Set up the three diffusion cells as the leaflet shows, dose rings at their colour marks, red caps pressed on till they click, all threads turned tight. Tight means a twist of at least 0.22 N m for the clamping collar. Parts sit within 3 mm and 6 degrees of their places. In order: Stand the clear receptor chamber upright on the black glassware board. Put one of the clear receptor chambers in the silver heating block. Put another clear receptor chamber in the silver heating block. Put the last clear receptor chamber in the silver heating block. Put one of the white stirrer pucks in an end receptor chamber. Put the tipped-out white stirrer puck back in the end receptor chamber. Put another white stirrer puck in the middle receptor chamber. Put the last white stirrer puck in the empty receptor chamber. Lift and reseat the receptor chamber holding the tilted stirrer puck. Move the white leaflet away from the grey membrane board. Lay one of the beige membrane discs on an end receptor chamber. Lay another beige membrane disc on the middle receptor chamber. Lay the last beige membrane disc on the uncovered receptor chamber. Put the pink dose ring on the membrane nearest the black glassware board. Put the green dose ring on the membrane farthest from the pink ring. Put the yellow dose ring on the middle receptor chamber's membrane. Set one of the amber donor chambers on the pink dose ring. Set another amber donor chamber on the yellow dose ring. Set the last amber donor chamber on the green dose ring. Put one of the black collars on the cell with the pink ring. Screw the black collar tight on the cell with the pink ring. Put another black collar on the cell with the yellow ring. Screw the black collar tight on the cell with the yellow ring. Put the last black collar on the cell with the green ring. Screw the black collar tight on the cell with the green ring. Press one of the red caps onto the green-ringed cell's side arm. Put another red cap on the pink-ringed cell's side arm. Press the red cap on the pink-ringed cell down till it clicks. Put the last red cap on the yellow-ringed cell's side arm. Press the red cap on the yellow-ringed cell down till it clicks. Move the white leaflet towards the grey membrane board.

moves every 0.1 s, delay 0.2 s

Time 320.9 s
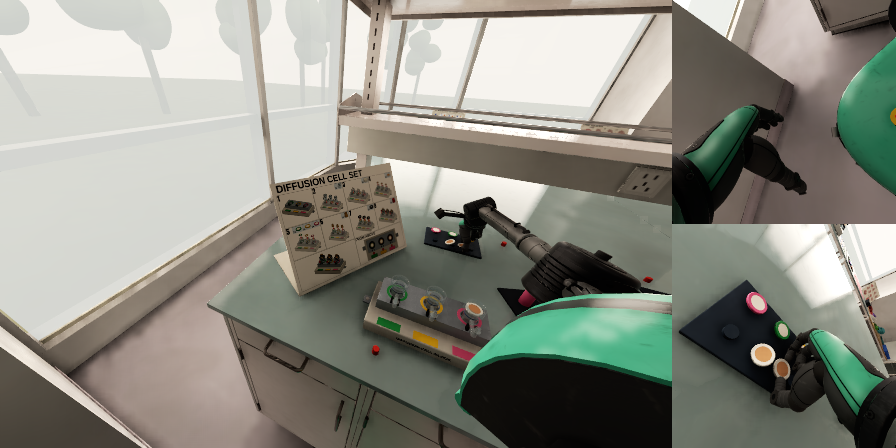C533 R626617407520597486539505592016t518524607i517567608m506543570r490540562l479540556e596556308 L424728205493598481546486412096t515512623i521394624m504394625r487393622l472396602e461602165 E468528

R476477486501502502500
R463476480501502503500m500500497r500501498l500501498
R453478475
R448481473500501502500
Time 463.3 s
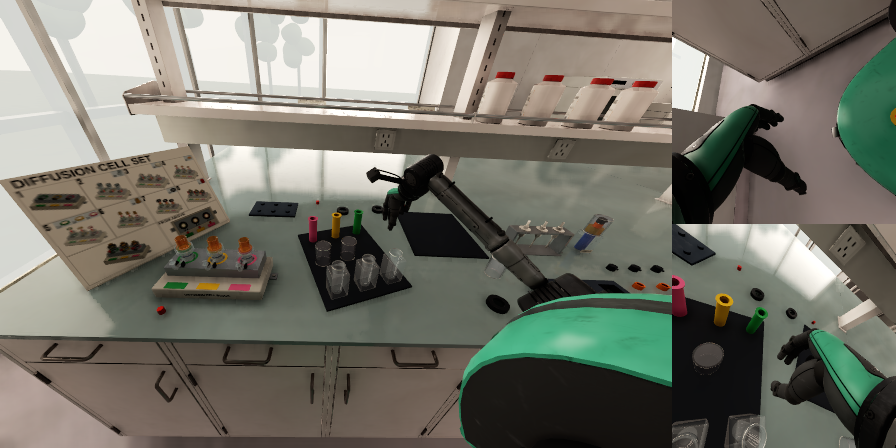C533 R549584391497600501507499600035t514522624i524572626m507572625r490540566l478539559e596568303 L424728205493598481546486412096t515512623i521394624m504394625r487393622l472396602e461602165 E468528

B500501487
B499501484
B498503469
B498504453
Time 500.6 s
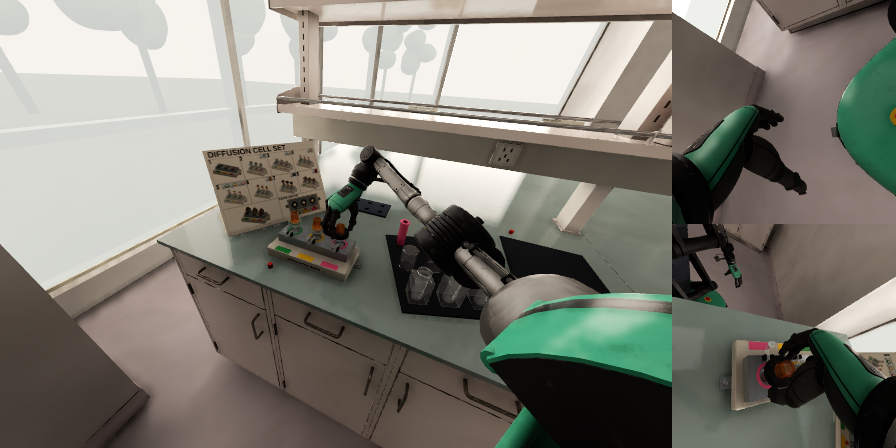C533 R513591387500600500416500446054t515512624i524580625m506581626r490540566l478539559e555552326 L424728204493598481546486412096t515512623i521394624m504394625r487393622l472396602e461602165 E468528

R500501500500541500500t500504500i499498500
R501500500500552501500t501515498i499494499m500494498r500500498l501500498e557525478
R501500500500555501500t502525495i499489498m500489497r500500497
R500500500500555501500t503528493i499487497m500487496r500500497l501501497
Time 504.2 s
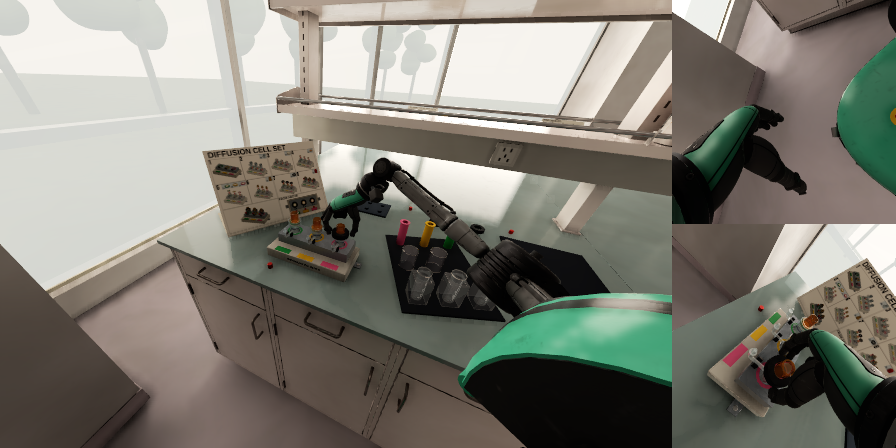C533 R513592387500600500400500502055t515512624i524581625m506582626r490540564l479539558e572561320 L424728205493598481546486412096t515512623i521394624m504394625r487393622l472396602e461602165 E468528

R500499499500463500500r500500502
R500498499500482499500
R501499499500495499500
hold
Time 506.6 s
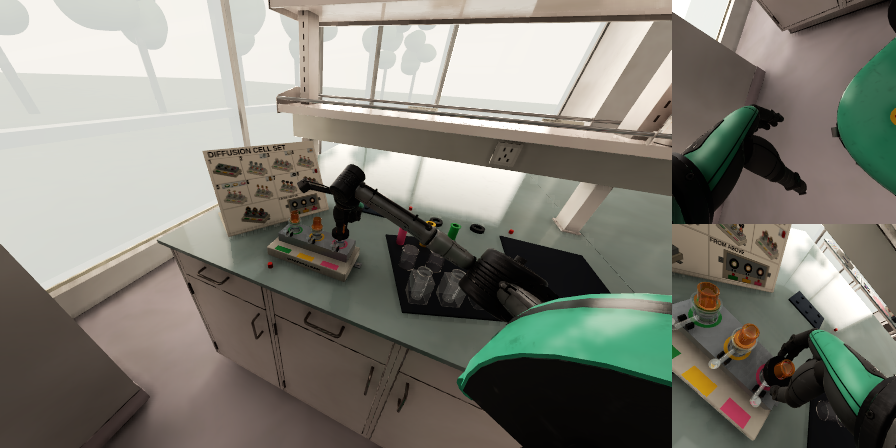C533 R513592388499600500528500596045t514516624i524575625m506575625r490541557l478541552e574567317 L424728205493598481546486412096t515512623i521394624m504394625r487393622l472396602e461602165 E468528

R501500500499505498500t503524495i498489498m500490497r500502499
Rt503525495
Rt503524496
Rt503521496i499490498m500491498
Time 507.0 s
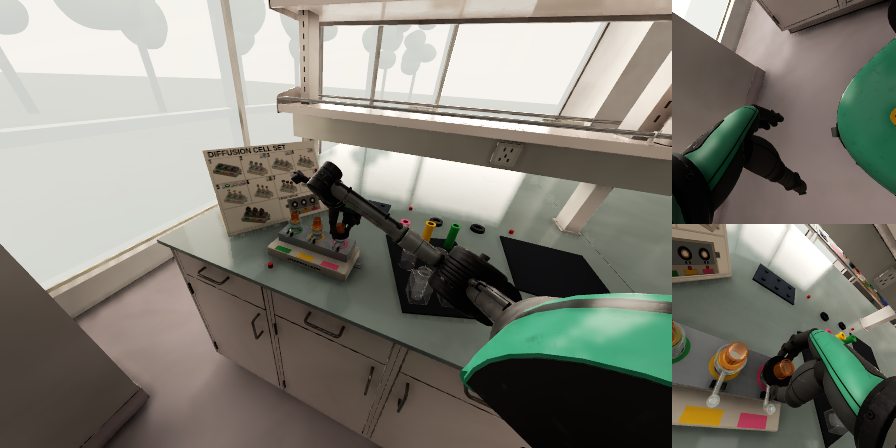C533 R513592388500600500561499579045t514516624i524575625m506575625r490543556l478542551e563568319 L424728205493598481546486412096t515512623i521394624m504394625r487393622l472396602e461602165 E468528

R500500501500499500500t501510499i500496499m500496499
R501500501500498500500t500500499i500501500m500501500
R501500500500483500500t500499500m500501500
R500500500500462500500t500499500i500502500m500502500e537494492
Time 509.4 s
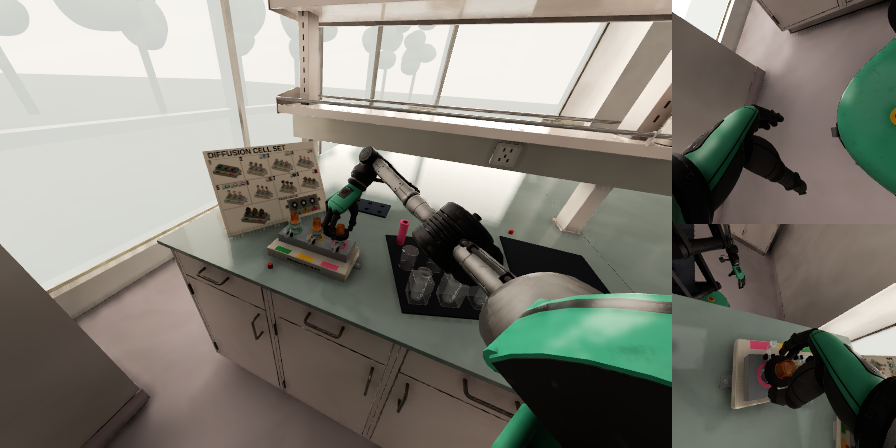C533 R513592387500600500418500443052t515513624i524580625m506580625r490540566l479539560e554551326 L424728205493598481546486412096t515512623i521394624m504394625r487393622l472396602e461602165 E468528

R501501500500527500500t500502500i500499500m500499500
R501500500500542500500t501512498i499495499m500494498r500501498l500500498
R501500500500550500500t502522496i498489498m500489497r500500497l501500497e556522479
R500500500500554501500t503527494i498486497m499487496r500500497
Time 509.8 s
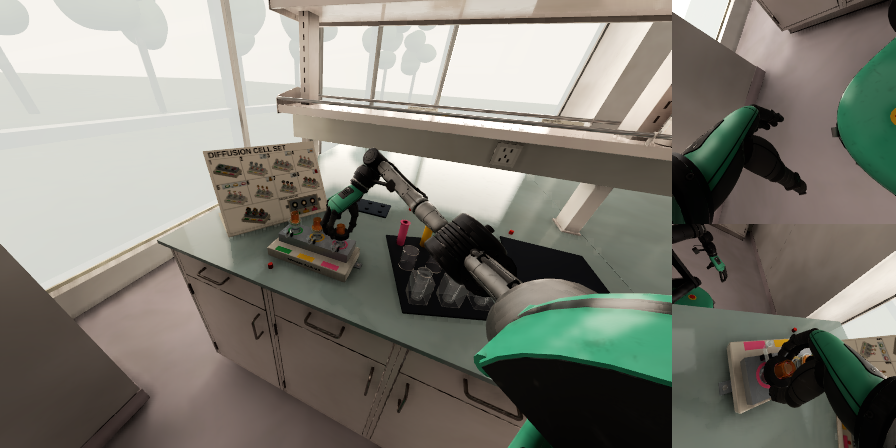C533 R513592387501600500404501473046t514516624i524577625m506577625r490540565l478539559e566559323 L424728205493598481546486412096t515512623i521394624m504394625r487393622l472396602e461602165 E468528

R499500499500556501500r500500497l501501497
R499500500500557501500t503527494i498485498m500486497r500500497
R499500500500556501500r500500497l500500498
R499500500500556501500m500487497r500500497l500500498
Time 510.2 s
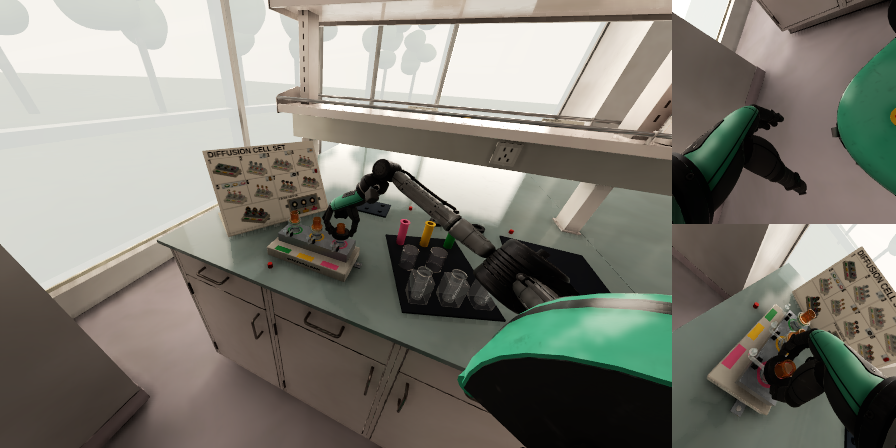C533 R513592387502600500413502549044t515517624i524576625m506576625r490540561l479540555e585561314 L424728205493598481546486412096t515512623i521394624m504394625r487393622l472396602e461602165 E468528

R499500501500556500500
R500500501500556500500r500501497l500501498
R500500501501557500500
R500500501501557499500
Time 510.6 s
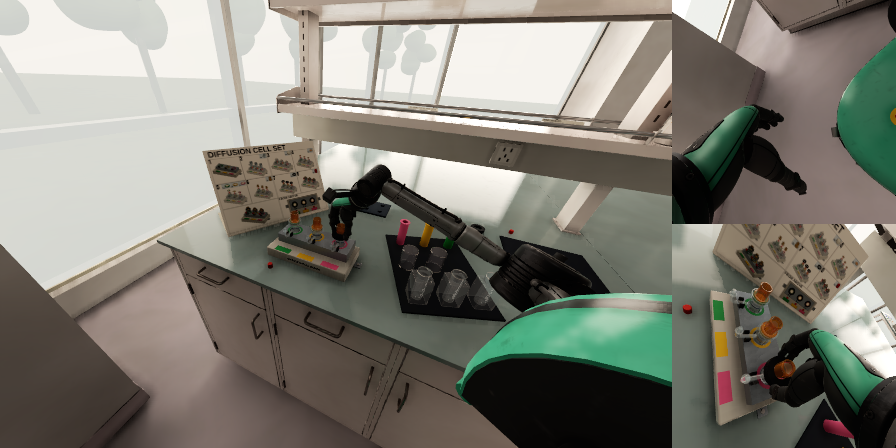C533 R513592388501600499465501594044t515517624i524576626m506576625r490540559l479540553e587562313 L424728205493598481546486412096t515512623i521394624m504394625r487393622l472396602e461602165 E468528

R500500502500557499500t503528493r499501499l500501499
R501500502500553499500
R500500501500535499500
Ri499487497r500502499
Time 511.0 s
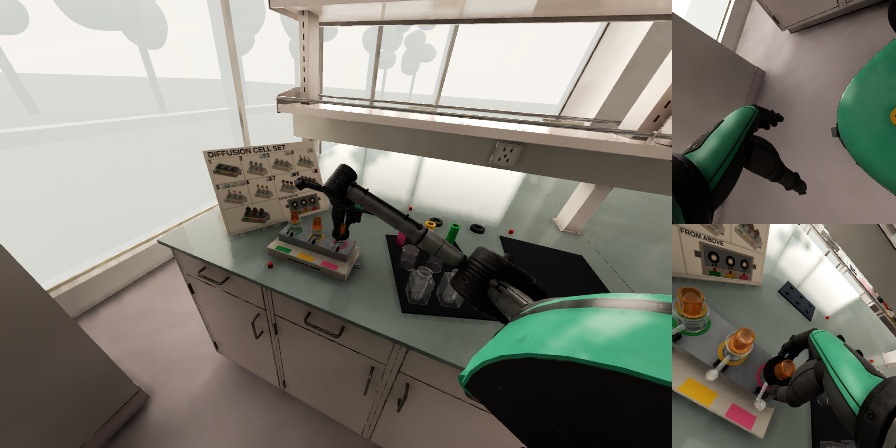C533 R513592388499600500542500591044t514516624i524575626m506575625r490541557l478541552e573567317 L424728205493598481546486412096t515512623i521394624m504394625r487393622l472396602e461602165 E468528

R501500500499503499500
hold
Rt507528493
Rt506522496i498491498m500491497
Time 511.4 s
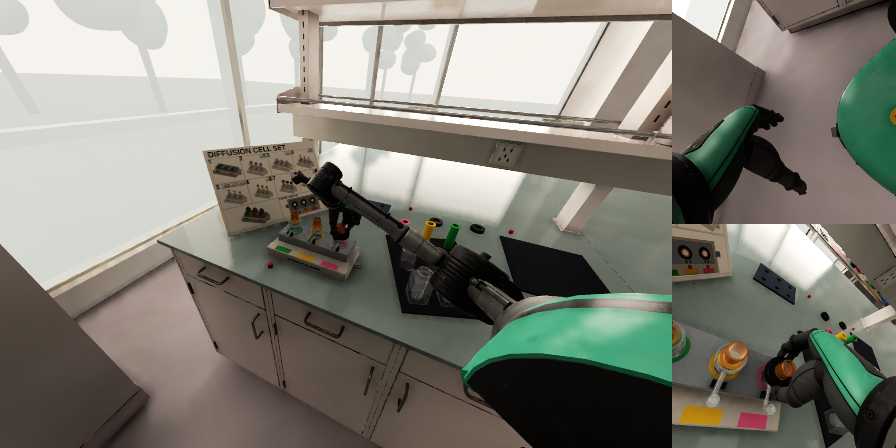C533 R513592388500600500560500580044t512516624i525575625m506576625r490543556l478541551e564568319 L424728205493598481546486412096t515512623i521394624m504394625r487393622l472396602e461602165 E468528

R501500500500499499500t502507499i499497499m500497499
R501500500500495500500t500499500i500501500m500501500
R500500501500477500500t500499500i500501500m500501500e523495496
R500500500499457500500t500499500i500502500m500502500
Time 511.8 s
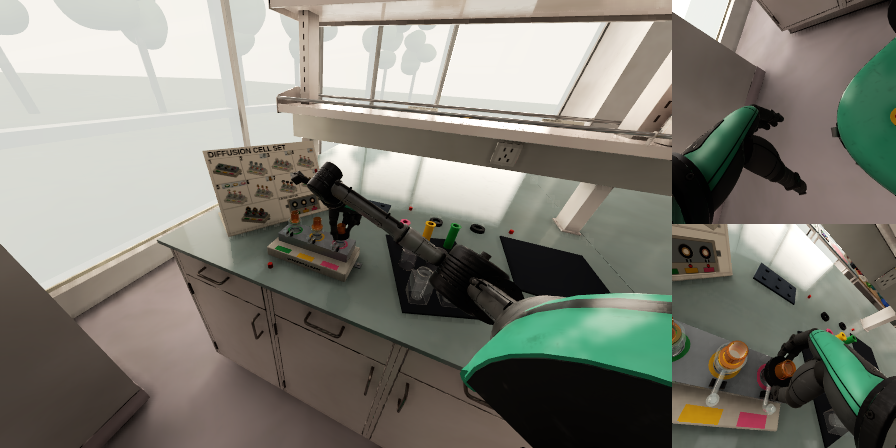C533 R513592388500600500558500581046t512515624i524576625m506576625r490543556l478541551e565568319 L424728204493598481546486412096t515512623i521394624m504394625r487393622l472396602e461602165 E468528

R501500499500446500500t500499500i500502500m500502500
R500500499500444501500t500497500i500505500m500504500r500499501l500499501
R499499499500444501500t501498500m500503500r500499502l500499504
R499499499500443501500t502499500r500498506l500499503
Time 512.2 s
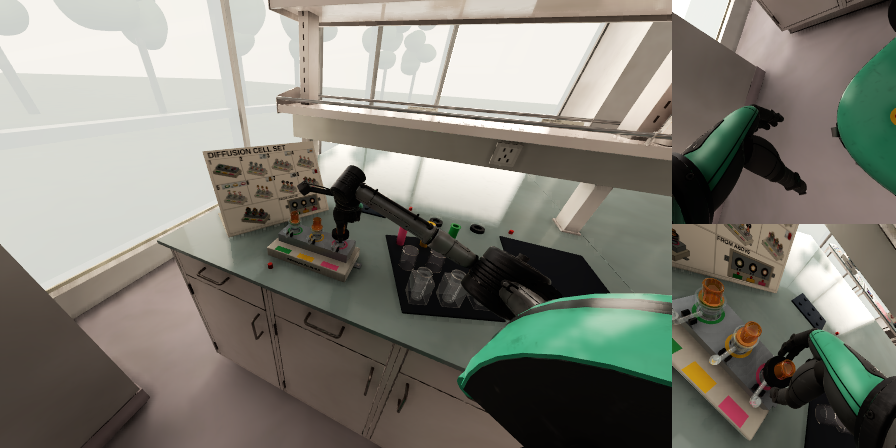C533 R513593388501600500494500600052t512512624i524579625m506579625r490543556l478541552e581565315 L424728205493598481546486412096t515512623i521394624m504394625r487393622l472396602e461602165 E468528

R500499499500443501500t502501500r500499504l501499506
R500499500500444501500i499500500r500499506l501499504
R500499500500444501500r500499505l501499503
R500499500500444502500r500499503
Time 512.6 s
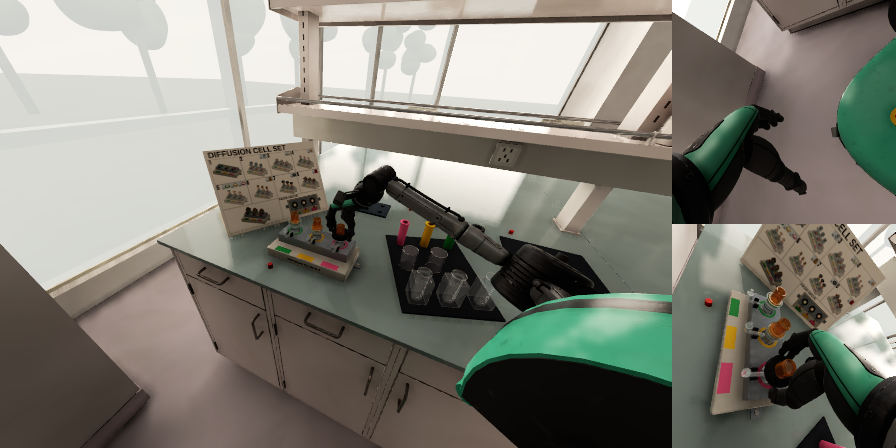C533 R513593388502600500424502565055t514512624i524581625m506581625r490541562l478539558e587561313 L424728205493598481546486412096t515512623i521394624m504394625r487393622l472396602e461602165 E468528

R499499500499444501500r500500502l500500501
R499499500499444501500
R499499500500446500500
R500499499500450500500
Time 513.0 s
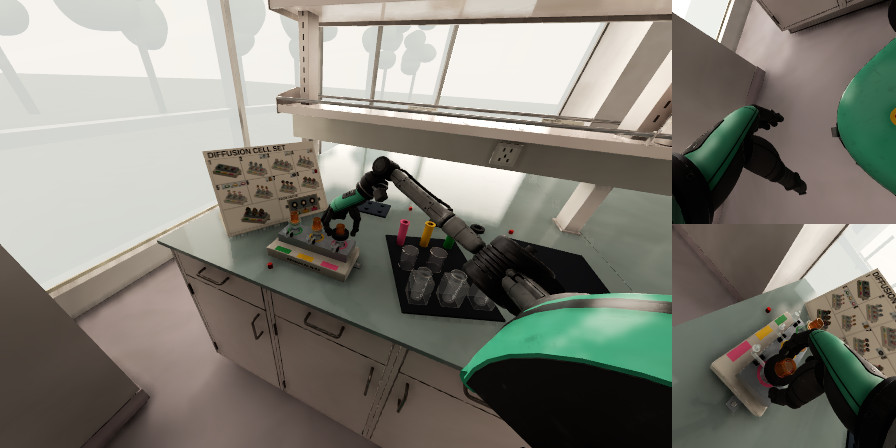C533 R513593387501600500400501501054t514512624i523581625m506581625r490540566l478539559e577561318 L424728205493598481546486412096t515512623i521394624m504394625r487393622l472396602e461602165 E468528

R500499499500464499500
R500498499500483499500
hold
hold
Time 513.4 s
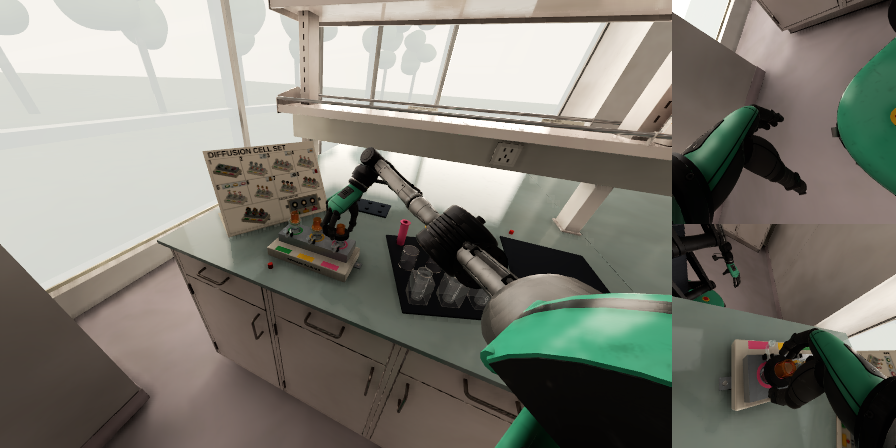C533 R513592387500600500417500444054t514512624i523581625m506581625r490540566l478539559e555551326 L424728204493598481546486412096t515512623i521394624m504394625r487393622l472396602e462602165 E468528

R500500499
hold
Rt501504500i500496500m500496500
R499500500500501501500t501505500i500491500m500495500
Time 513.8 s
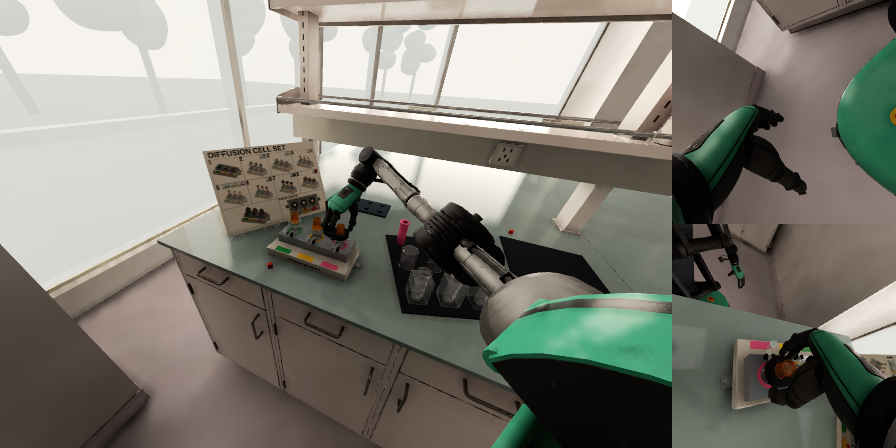C533 R513592387501600500417501444054t514512624i523581625m506581625r490540566l478539559e555551326 L424728205493598481546486412096t515512623i521394624m504394625r487393622l472396602e461602165 E468528

R499500500500508501500t500505500i500495500m500495500
R499501500500525500500t500499500i500501500m500495500
R500500500499540500500t500503500i500498500m500498500e550523484
R501500500499550501500t502514498i499492499m500495498r500500498l501500499
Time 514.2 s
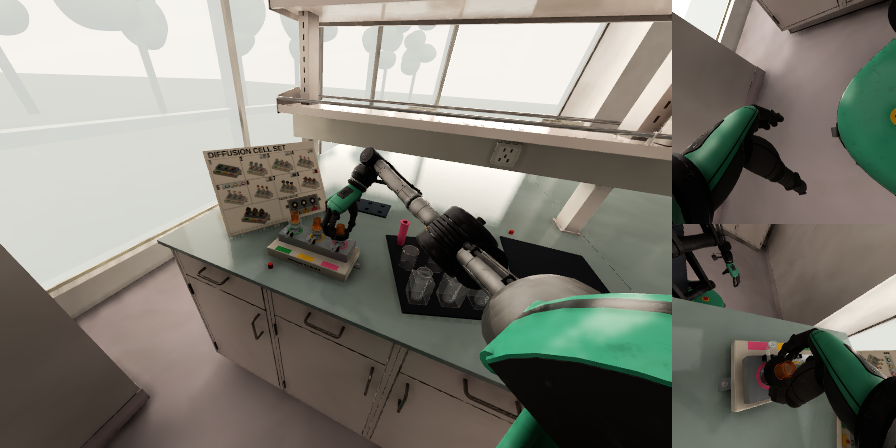C533 R513592387501600500410501457048t514514624i524577625m506576626r490540566l478539559e561555325 L424728205493598481546486412096t515512623i521394624m504394625r487393622l472396602e461602165 E468528

R500500500500554501500t503525496i499487498m500491497r500500497l501500497
R499499499500556501500t504528494i499486497m500489496r500500497
R499499499500557501500t506527494r500500497l501500497
R499499500500556501500t510528494i497485497m500487497r500500497
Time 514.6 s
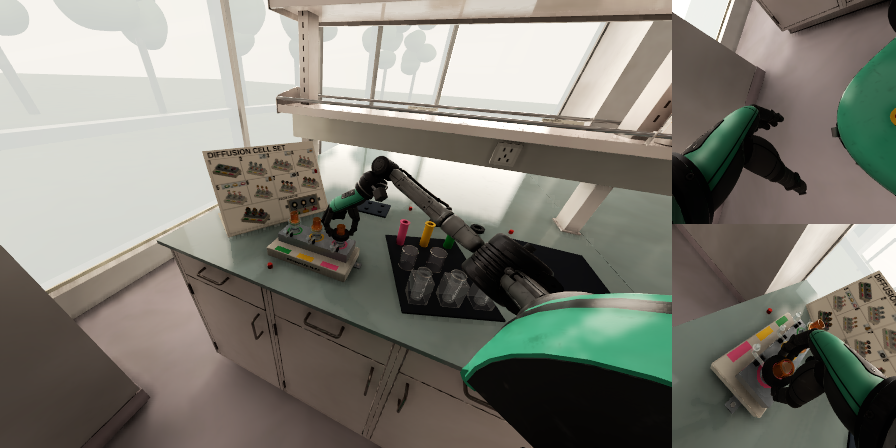C533 R513593387501600500402501519044t511516624i524575625m506575625r490540564l479539557e577561318 L424728205493598481546486412096t515512623i521394624m504394625r487393622l472396602e461602165 E468528

R499499501500555501500t514528494r500500497l500500498
R498499501501544500500t518528494r500500497l500500498
R499499501501531500500
R497500499500522500500t521524495i497488498m499493498r500501497l500501498
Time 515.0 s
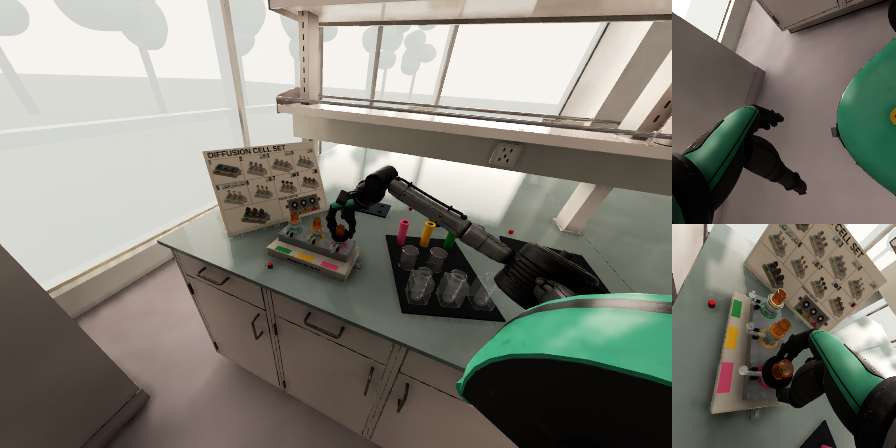C533 R513592388500600500447500585039t504519623i525574625m507571625r490540560l479539554e588560312 L424728204493598481546486412096t515512623i521394624m504394625r487393622l472396602e461602165 E468528

R496500498499519500500t520518497i498490498m499497499
R494500497499519500500t518512498i498491498m499501500
R497499499500496500500t517509499i498492498m500503500r499501499l500501499
Rm500501500
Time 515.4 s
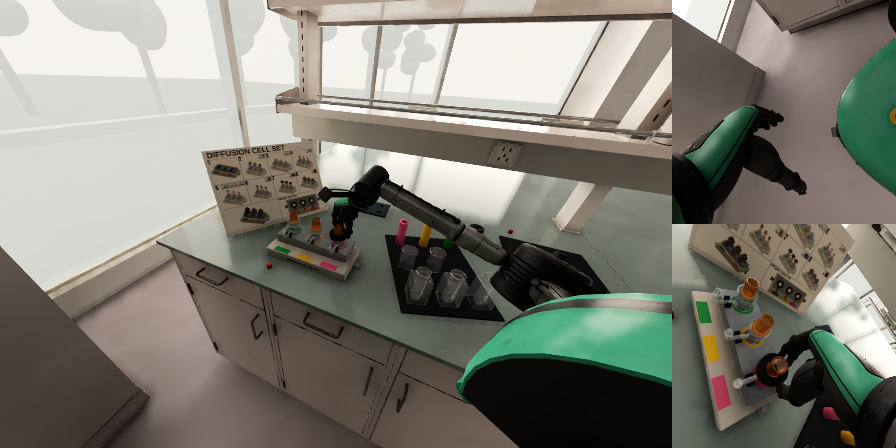C533 R514592388500600500474500597032t506523623i524573625m506567624r490541557l479540552e585562313 L423728204492598481546486412096t515512623i521394624m504394625r487393622l472396602e460602165 E468528

Rt515510499i499492499r500501499l500501499
Rr500502499
hold
R495500498500501500500i499491498
R495500498500504500500
